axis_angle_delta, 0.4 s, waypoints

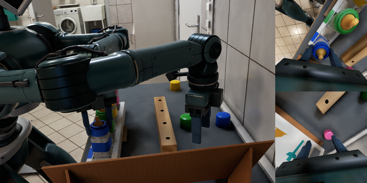R 569 -229 162, 0 0 -100, 49 87 0, 69. L 298 -146 142, 0 0 -100, 92 39 0, 52. Base. Camera 434 -766 509, -3 92 -39, 100 -1 -8

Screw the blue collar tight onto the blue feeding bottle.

right position: 0.0 0.0 0.0
left position: 0.1 0.0 -0.1; rotation: -0.04 -0.02 1.00 4.0; gripper: 6.4
base: 0.0 0.0 0.0
